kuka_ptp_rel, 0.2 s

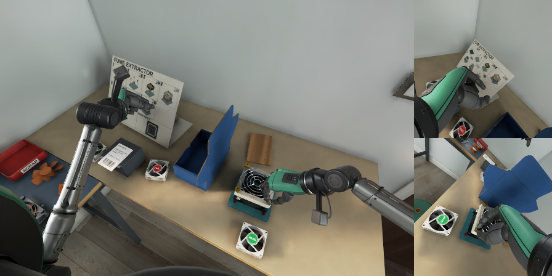R joints 32 48 -61 100 74 -47 -38, 392 -105 128, 0 -1 -100, 28 96 0, 8, tips 16 38 124, 24 56 125, 6 65 131, -10 40 66, -21 39 59. L joints -2 16 11 117 9 -58 73, 523 333 306, 65 -41 -64, -54 -84 0, 8, tips 15 -31 124, 15 -63 125, 7 -44 75, -10 -40 66, -21 -39 60. Torso joints 454. Base. Head 15 48. Camera 77 19 712, 65 17 -74, 26 -97 0

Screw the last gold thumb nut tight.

R: PTP_REL {A1 5.78, A2 -6.01, A3 -1.59, A4 -10.46, A5 11.70, A6 -14.09, A7 -27.94}
R: GRIP(4.2)
R: SET_middle({middle_x 0.0, middle_y -5.6, middle_z -3.3})
L: PTP_REL {A1 0.11, A2 -0.07, A3 -0.14, A4 -0.06, A5 -0.19, A6 -0.05, A7 0.05}
L: GRIP(7.8)
